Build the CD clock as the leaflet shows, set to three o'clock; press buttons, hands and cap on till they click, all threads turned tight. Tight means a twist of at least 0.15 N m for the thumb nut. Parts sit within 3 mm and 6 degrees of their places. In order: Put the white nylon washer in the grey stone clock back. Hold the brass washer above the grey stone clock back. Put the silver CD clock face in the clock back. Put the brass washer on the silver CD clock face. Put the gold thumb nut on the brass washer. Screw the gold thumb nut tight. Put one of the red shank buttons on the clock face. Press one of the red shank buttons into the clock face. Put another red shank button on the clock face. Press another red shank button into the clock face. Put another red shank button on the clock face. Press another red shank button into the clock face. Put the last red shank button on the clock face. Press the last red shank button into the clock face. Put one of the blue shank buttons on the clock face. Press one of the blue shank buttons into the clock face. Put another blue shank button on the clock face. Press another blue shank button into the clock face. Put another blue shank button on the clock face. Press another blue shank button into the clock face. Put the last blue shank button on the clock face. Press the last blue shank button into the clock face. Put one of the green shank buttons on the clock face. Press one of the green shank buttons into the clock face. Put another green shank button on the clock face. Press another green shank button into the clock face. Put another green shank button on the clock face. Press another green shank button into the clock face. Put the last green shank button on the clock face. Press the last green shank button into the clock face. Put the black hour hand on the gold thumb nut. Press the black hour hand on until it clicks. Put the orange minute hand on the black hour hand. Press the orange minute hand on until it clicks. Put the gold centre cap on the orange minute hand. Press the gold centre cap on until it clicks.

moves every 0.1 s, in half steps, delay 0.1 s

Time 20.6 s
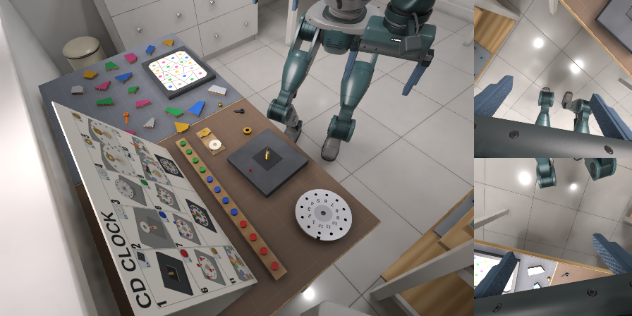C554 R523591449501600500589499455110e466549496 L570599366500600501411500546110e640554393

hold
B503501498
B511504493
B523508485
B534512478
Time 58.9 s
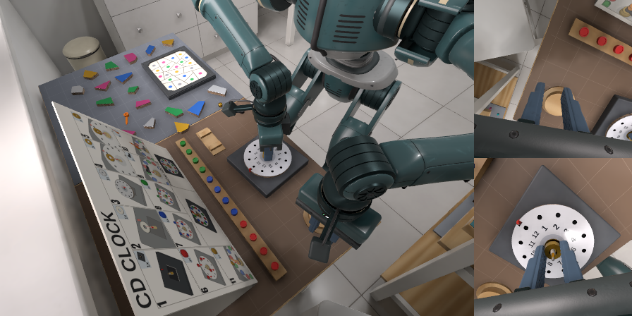C554 R512633348500600500518500598021e478550408 L533623293500600500429500570025e608572307

R499504502502604501500
R499504502502568501500
R499504502502524501500
hold
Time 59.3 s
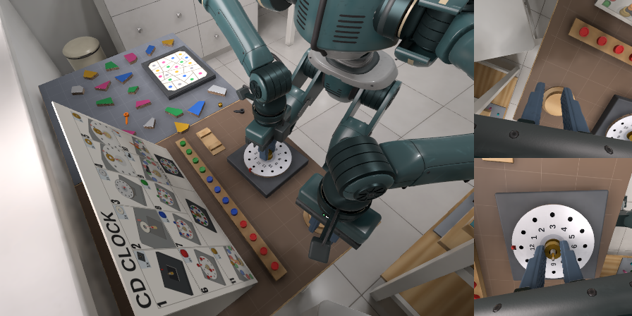C554 R512633348501600500563500578021e480547408 L533623293500600500429500570025e608572307

hold
R499504502502498501510
hold
hold
hold
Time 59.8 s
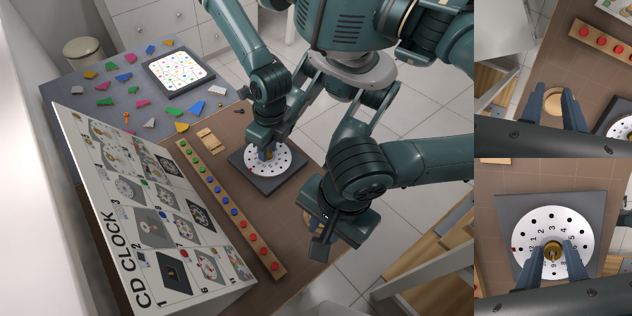C554 R512633348500600500563500578031e480547408 L533623293500600500429500570025e608572307

R500498500500474500500
R500498500498428499500
R500500500498394499500
R500500500500384500500
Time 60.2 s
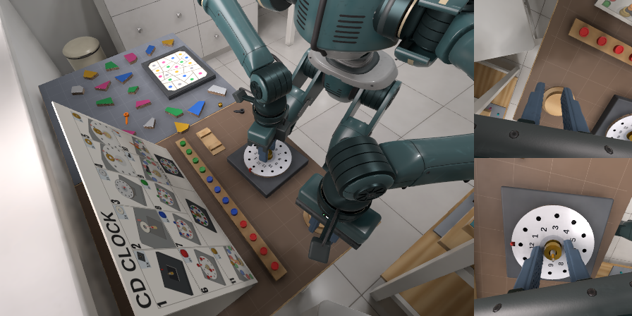C554 R512633348500600500533500595031e478550408 L533623293500600500429500570025e608572307

R501500498500382500500
R501500498500384500500
R500500500500382500500
R500500500501382498500
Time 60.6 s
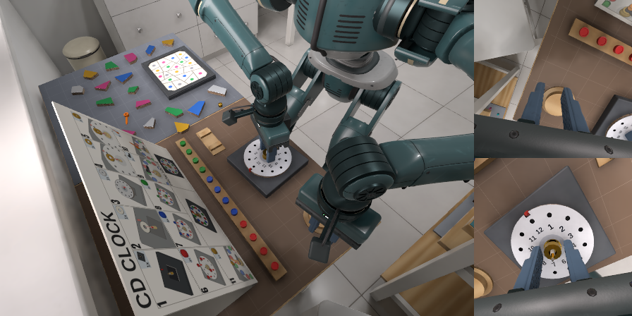C554 R512633348500600500449500586031e475555408 L533623293500600500429500570025e608572307

R500500500501382498500
R500500500500382500500
R500500500498384499500
R500500500500382500500
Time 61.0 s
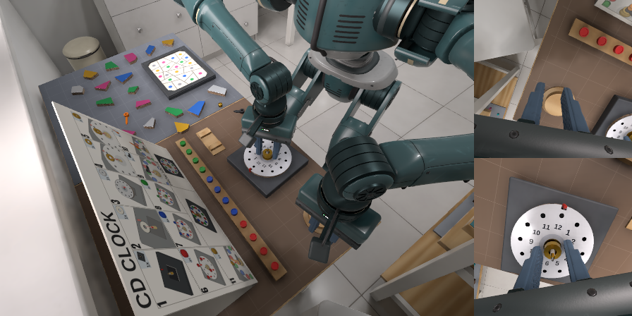C554 R512633348500600500401500516031e473560409 L533623293500600500429500570025e608572307

R500500500500382500500e495512502
R500500500500382500500
R500500500501382498500
R500500500501382498500
